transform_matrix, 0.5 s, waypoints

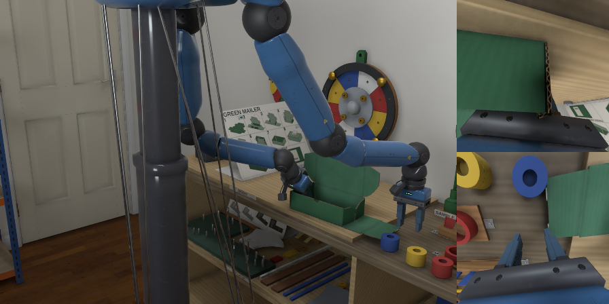R 569 -292 52, 1 -2 -100, -28 96 -2, 45. L 461 74 42, 62 19 -76, -21 97 7, 21. Base. Camera -584 -1170 685, 48 83 -29, 86 -50 0
right matrix: -0.960 -0.280 0.010 0.569 -0.281 0.960 -0.016 -0.292 -0.005 -0.018 -1.000 0.052; gripper: 0.045
left matrix: -0.755 -0.211 0.621 0.461 -0.114 0.975 0.193 0.074 -0.646 0.075 -0.759 0.042; gripper: 0.021
base: 0.000 0.000 0.000

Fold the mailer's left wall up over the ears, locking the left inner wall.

right matrix: -0.960 -0.281 0.007 0.571 -0.281 0.960 -0.017 -0.292 -0.002 -0.018 -1.000 0.050
left matrix: -0.700 -0.232 0.675 0.459 -0.105 0.969 0.223 0.085 -0.706 0.085 -0.703 0.019; gripper: 0.020
